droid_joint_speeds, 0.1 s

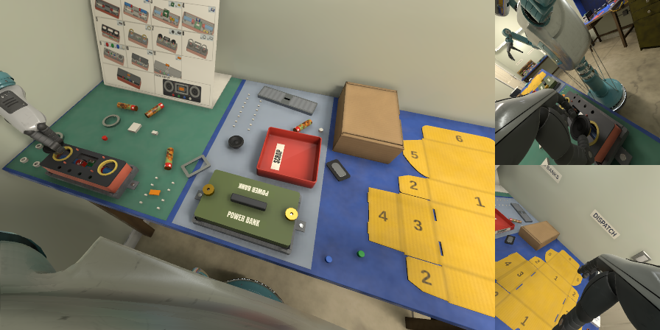R joints -8 75 76 125 95 -112 22, 314 -453 313, 0 0 -100, 100 0 0, 96, tips 15 -12 123, 21 106 124, 4 106 125. L joints 95 91 -96 73 124 -101 -123, 307 560 76, -3 0 -100, 25 97 -1, 24, tips 16 -20 107, 17 -72 108, 6 -45 63. Torso joints 251. Base. Head 18 57. Camera 157 22 470, 52 17 -84, 31 -95 0

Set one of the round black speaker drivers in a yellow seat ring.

[0.00, 0.00, 0.00, 0.00, 0.00, 0.00, 0.00, 0.00, 0.000, 0.000, 0.000, 0.000, 0.000, 0.000, 0.000, 0.000, 0.000, -0.01, 0.01, -0.01, 0.02, 0.00, 0.02, 0.00, 0.91, 0.000, 0.000, 0.000, 0.000, 0.000, 0.000, 0.000, 0.000, 0.000, 0.000, 0.000, 0.000, 0.00, 0.00, 0.00]
